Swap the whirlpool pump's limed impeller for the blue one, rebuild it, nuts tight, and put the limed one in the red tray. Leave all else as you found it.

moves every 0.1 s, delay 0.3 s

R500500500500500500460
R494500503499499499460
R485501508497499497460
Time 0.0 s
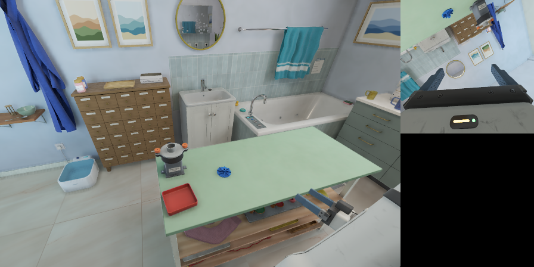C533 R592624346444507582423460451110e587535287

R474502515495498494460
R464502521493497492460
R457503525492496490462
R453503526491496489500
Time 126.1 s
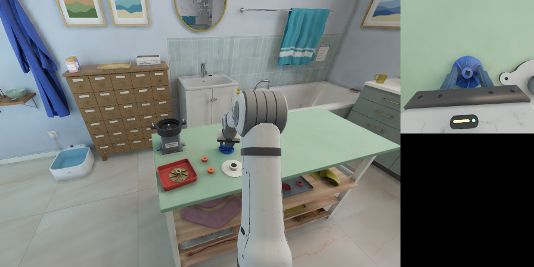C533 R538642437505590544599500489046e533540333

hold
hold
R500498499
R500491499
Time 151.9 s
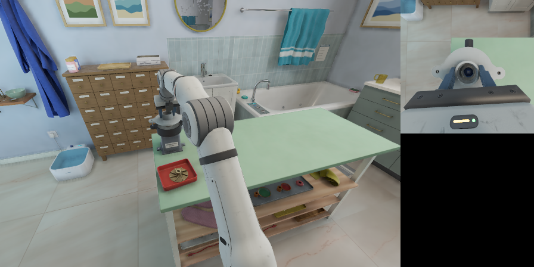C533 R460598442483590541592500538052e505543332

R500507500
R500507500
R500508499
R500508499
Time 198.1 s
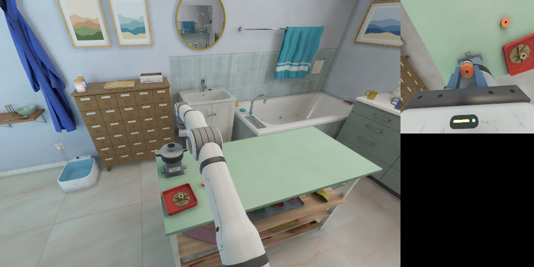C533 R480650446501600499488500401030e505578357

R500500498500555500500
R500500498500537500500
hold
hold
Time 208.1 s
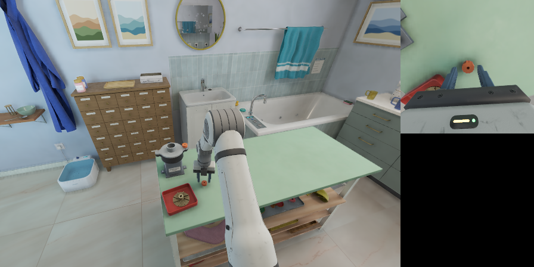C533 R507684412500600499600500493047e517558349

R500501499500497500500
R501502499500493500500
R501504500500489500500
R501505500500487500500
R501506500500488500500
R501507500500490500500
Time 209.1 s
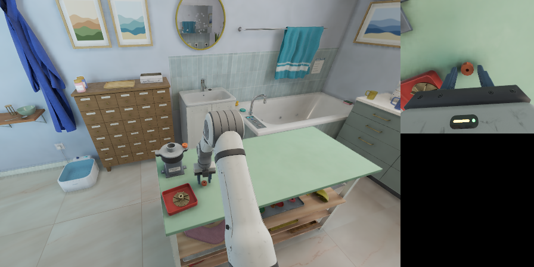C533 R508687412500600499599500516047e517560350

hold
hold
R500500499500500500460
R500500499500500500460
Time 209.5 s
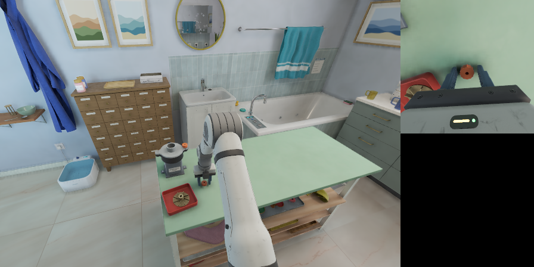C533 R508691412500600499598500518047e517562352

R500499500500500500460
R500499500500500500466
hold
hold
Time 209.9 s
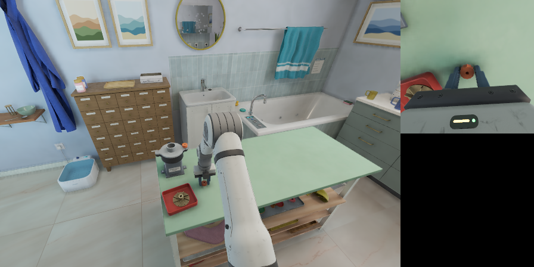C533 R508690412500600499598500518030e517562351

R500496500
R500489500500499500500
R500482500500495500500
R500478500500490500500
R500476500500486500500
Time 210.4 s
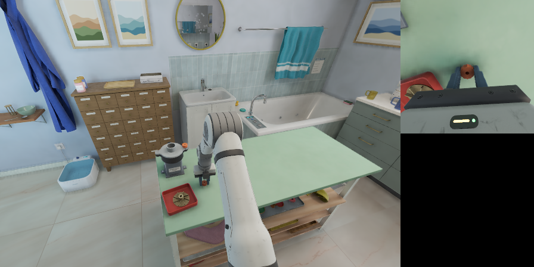C533 R508690412500600499598500518029e517561351

R498474501500483500500
R494474502500482500500
R488476504500482500500
R483478505499482500500
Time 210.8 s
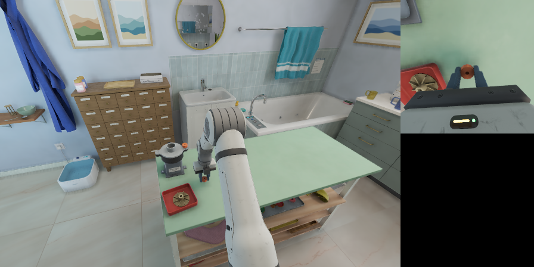C533 R508681412500600499595500531029e518556347

R480479507500482500500
R480480507500482500500
R480480507500482500500
R481480507500482500500
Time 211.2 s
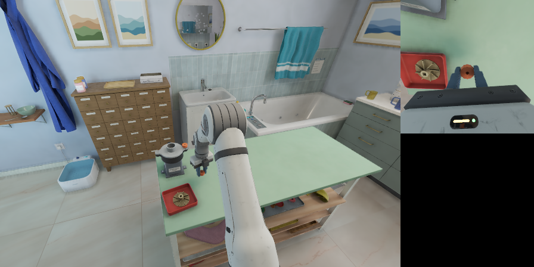C533 R502669414501600499581500559029e515552343

R481480506500482500500
R480479506500482500500
R480479507500482501500
R480480507500482501500
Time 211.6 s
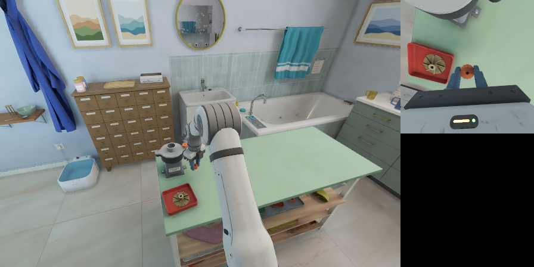C533 R494662417501600499564500576029e512551342

R481480507500482500500
R480480507500482500500
R480481507500482500500
R480483507500482500500
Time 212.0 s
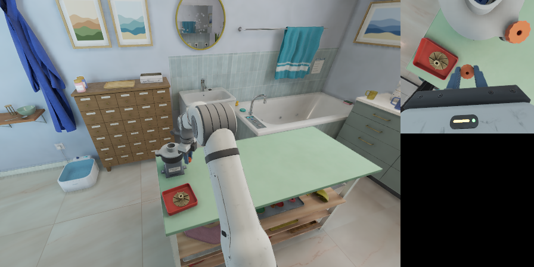C533 R484651420501600499538500593029e508551341

R478486507500482500500
R477488508500482500500
R477490509500482501500
R476493508500482501500
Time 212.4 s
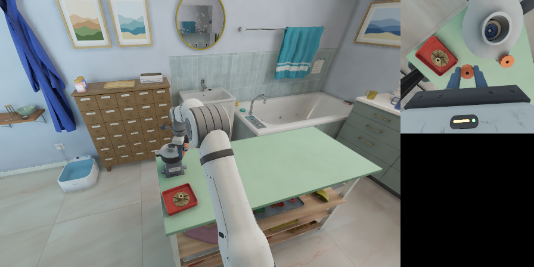C533 R475643423501600499511501599029e504553341

R475495508500482500500
R473498509500482500500
R473500510500482500500
R473501510500482500500
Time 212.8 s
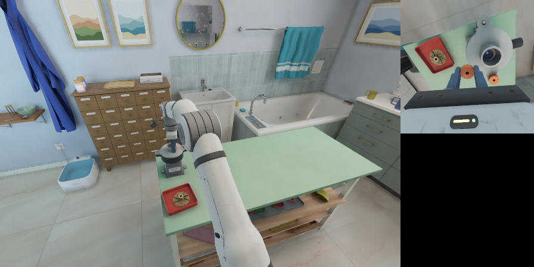C533 R465640427501600499483501599029e498559344

R472501510500482501500
R473501510500482501500
R475503509500482500500
R480508506501483500500
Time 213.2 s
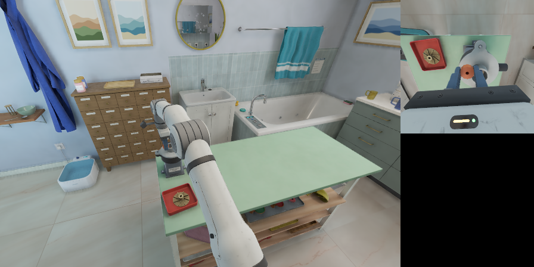C533 R455639430501600499460502592029e493568347

R488514504501485501500
R496514502500487501500
R499512500500491500500
R500508500500485500500
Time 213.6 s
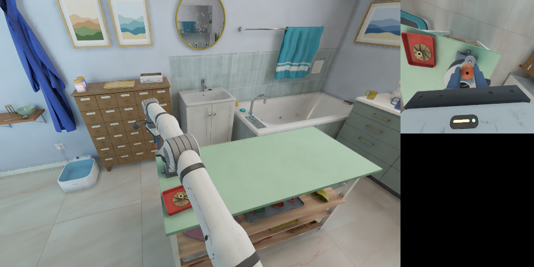C533 R444642434501600500435501576029e486584352

R500503499500470500500
R501501500500459500500
R500499500500456500500
R500499500500456500500
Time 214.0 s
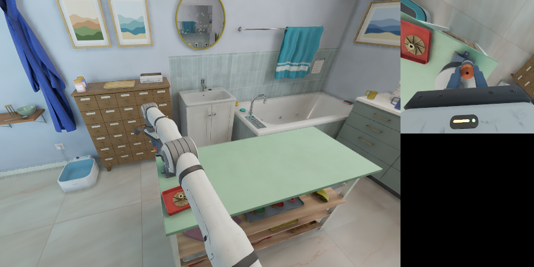C533 R443647435501600499418501558029e486585353

R500500500500456500500
R500500500500466500500
R500499499500483500500
R500499499
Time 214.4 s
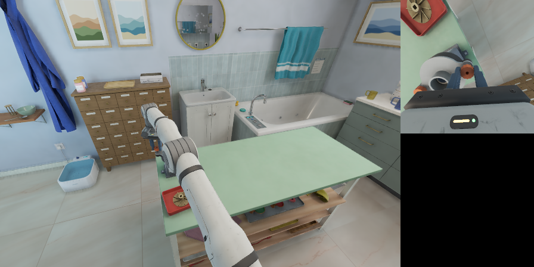C533 R443647435501600500400501496029e485585352

hold
hold
R501502501
R501505501
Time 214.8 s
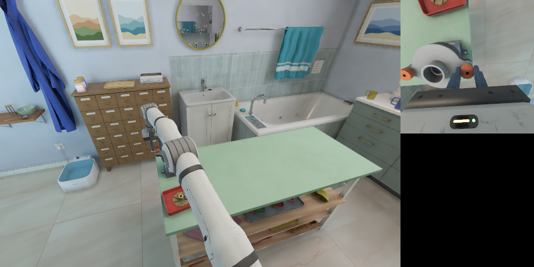C533 R443647435501600500404501472029e485585352

R501507501
R500506500
R500503500
hold
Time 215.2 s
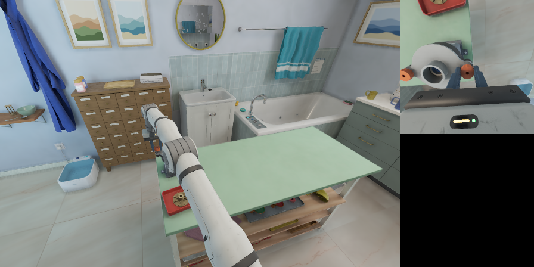C533 R443649435501600500404501473029e485586353

R500502501500500500500
hold
hold
R500502501500523500500
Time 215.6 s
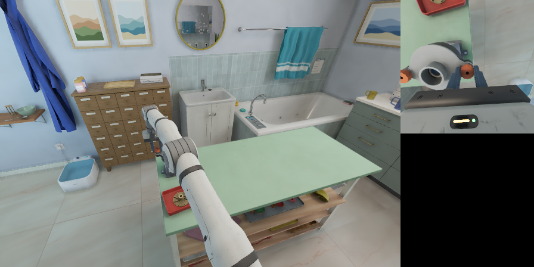C533 R443649435501600500404501473029e485586353

R500502501500546500500
R500502501500555500500
R500502501500556500500
R500502501500556500500
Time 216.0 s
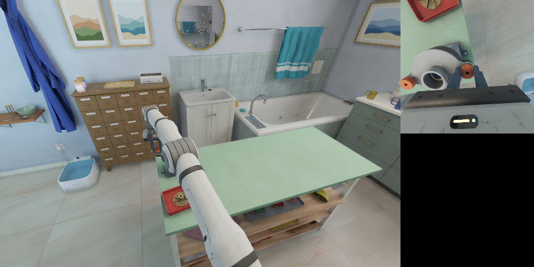C533 R443649435501600500400501496029e485586353

R500502501500556499500
R501502501500556499500
R501502501500556499500
R501502500500556499500
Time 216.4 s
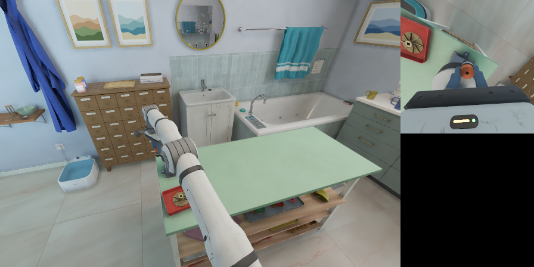C533 R443649435501600499437501578029e485586353

R501502500500556499500
R501502500500556499500
R501502500500556499500
R501502500500556499500
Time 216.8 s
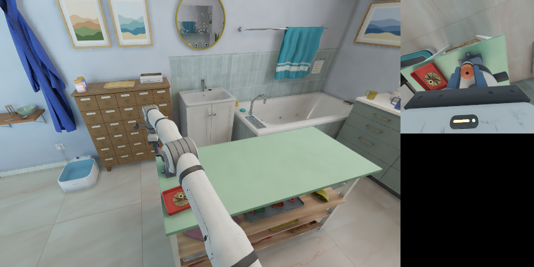C533 R443649435500600499505501600029e486586353

R501502500500556499500
R501502500500556499500
R501502500500556499500
R500502500500556499500
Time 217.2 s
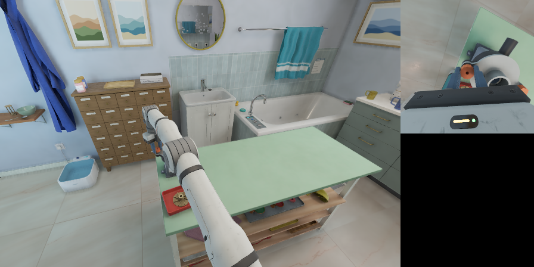C533 R443649435500600500584500555029e486585353

R500502500500556499500
R500502500500555499500
R500502500499555499500
R500502500499555499500
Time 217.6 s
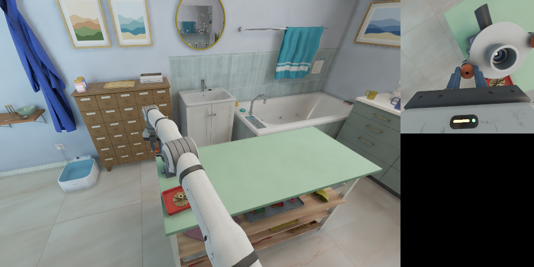C533 R443649435500600500596500474029e486585353

R500502500500555499500
R500502500500556499500
R500502500500556500500
R500502500500555500500
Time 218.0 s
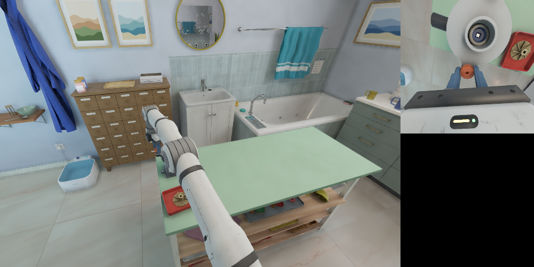C533 R443649435501600500555500416029e486586353

R500502500500555500500
R500502500500555500500
R500502500500552500500
R500502500500532500500
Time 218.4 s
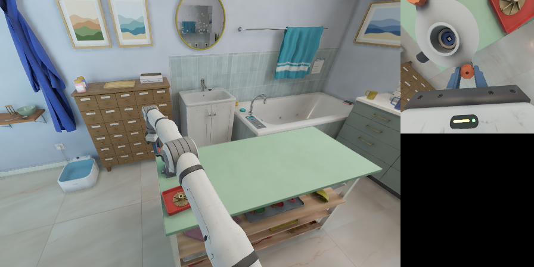C533 R443650435501600500474500403029e486585353

R500502500500511500500
hold
hold
R500502501500500500513
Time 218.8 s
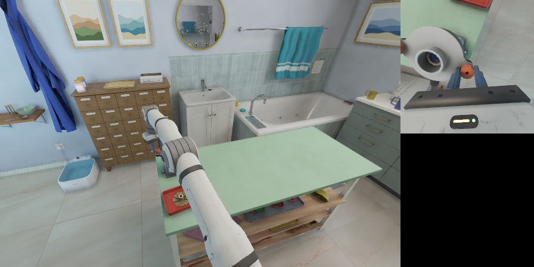C533 R443650435501600500424500435029e486585353

hold
hold
hold
R500499499500496500500
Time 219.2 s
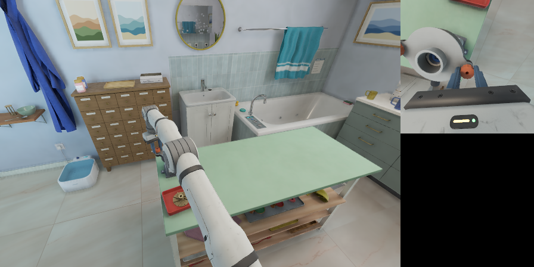C533 R443650435501600500424500435029e486586353

R500499499500476500500
R500499500500456500500
R500499500499447500500
R500499499499445500500
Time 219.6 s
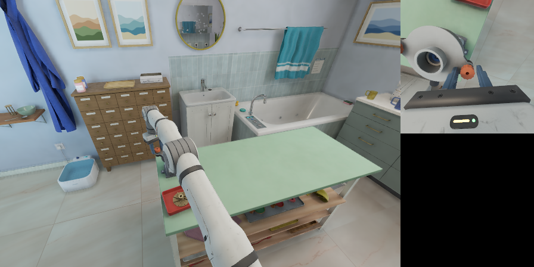C533 R443650435501600500435500424042e486586353

R500500500500444500500
R500499500500444501500
R500499500500445501500
R500500500500445500500
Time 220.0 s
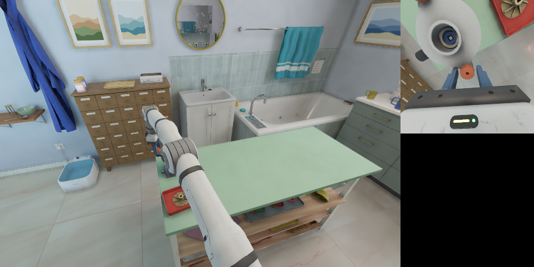C533 R443650435501600499500499400042e485587353

R500499499500445500500
R500499499499445500500
R501499500499445500500
R500501500500445500500
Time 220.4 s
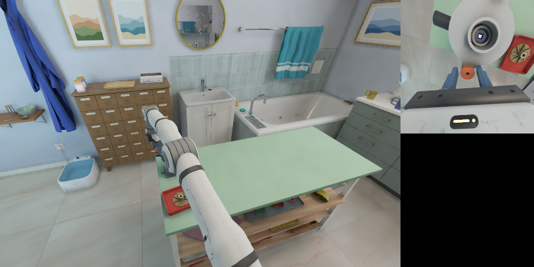C533 R443650435501600500574499433042e486586353

R500499499500445500500
R500498499500445500500
R500500500500445500500
R500500500500444500500
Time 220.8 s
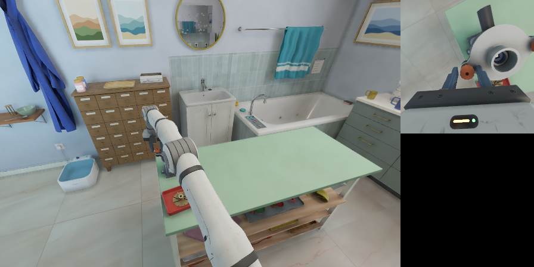C533 R443650435501600500599499510042e486586353

R500499499499444500500
R500499499499445500500
R500500500500445500500
R500500500500445501500
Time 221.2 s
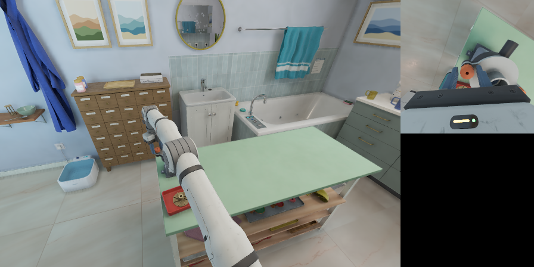C533 R443650435501600500559500581042e486585353

R500499500500445500500
R501500500500445500500
R500500500500445500500
R500499500500445500500
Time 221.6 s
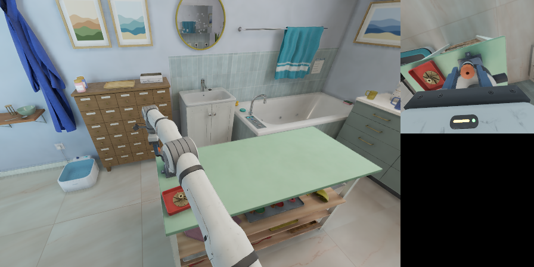C533 R443650435501600499480501598042e486586353

R500499499499444500500
R500500499499444500500
R500499500500445501500
R500499500500449501500
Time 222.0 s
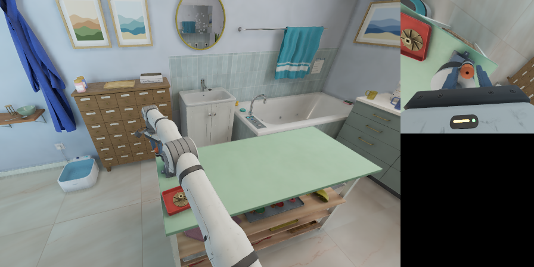C533 R443649435501600500414501551042e486586353

R500499500500468500500
hold
hold
R500499500500500500500
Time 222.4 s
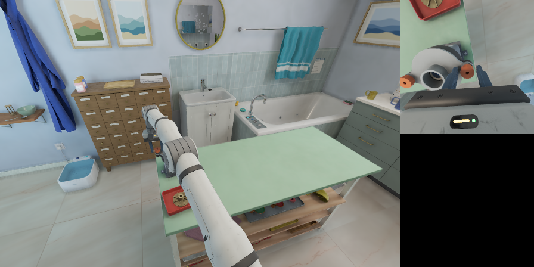C533 R443649435501600499403501477042e486585353

hold
hold
R501500499500500500492
hold
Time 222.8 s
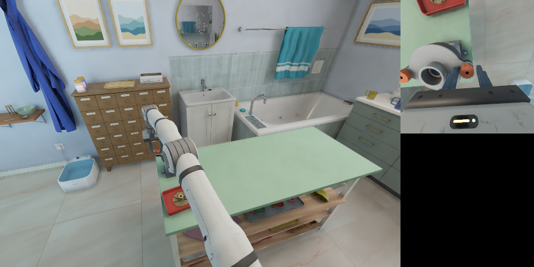C533 R443649435501600499404501472042e485586353

hold
hold
R500500500500500500492
hold
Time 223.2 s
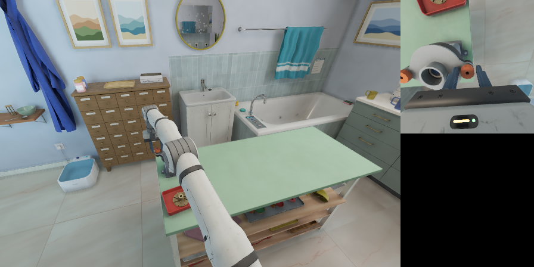C533 R443649435501600499404501472036e486586353

R500500500500500500492
hold
R500500500500504500492
R500500500500523500500
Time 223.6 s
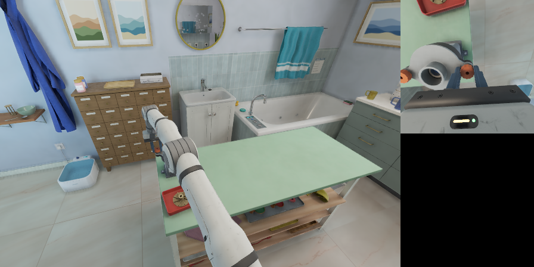C533 R443649435501600499404501472029e486586353

R500500500501544500500
R500500500501554500500
R500500500500555500500
R500500500500555500500
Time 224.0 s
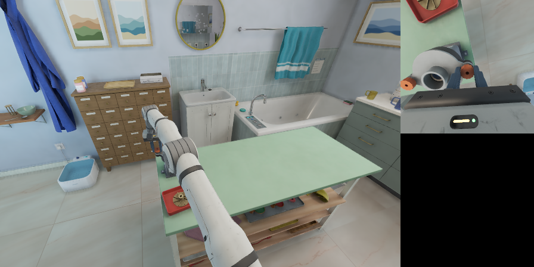C533 R443649435501600499400501496029e486586353

R501500500501555499500
R501500500501555499500
R501500500501555499500
R501500500500556499500
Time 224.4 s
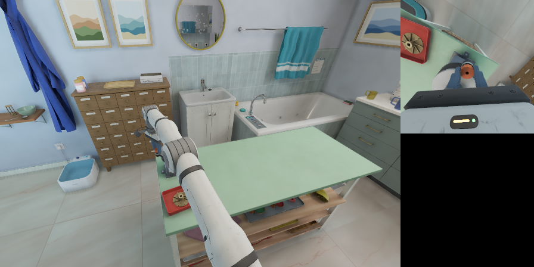C533 R443649435501600499438501578029e486586353

R501500500500556499500
R501500499501555499500
R501500499500555499500
R501500499500555499500
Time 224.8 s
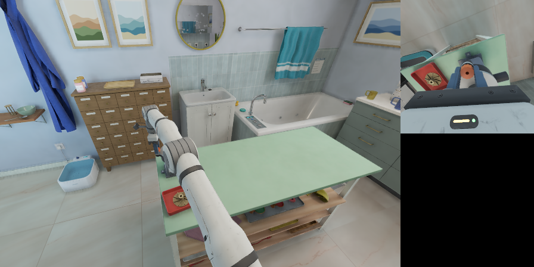C533 R443649435500600499516501599029e486586353

R501500499500555499500
R501500499500556499500
R501500499500556499500
R501500499500555499500
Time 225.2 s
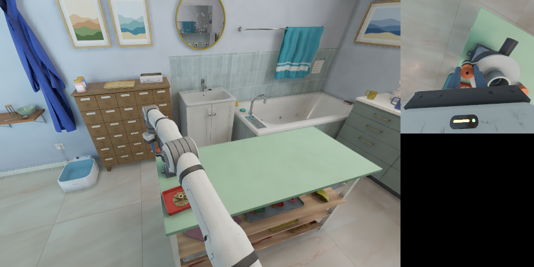C533 R443650435500600500578500563029e486585353

R500500499499555499500
R500500499499555499500
R500500499499555499500
R500500499499555499500
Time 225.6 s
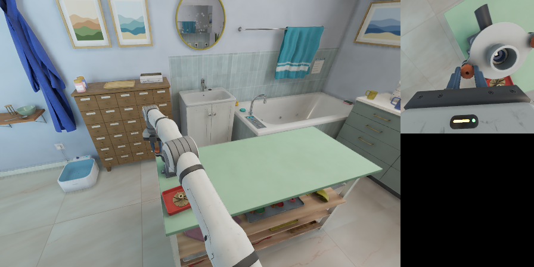C533 R443650435500600500597500474029e486585353

R500500499499555499500
R500500499499555499500
R500500499499556499500
R500500499499556499500
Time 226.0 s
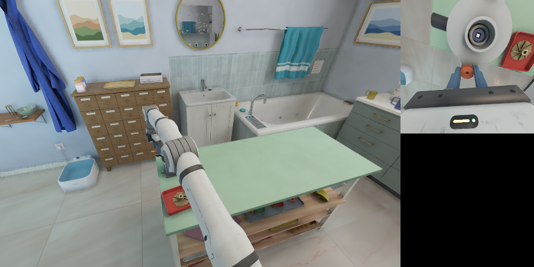C533 R443650435500600500555500416029e486585353

R500500499499555500500
R500500499499555500500
R500500499499552500500
R500500500499532500500
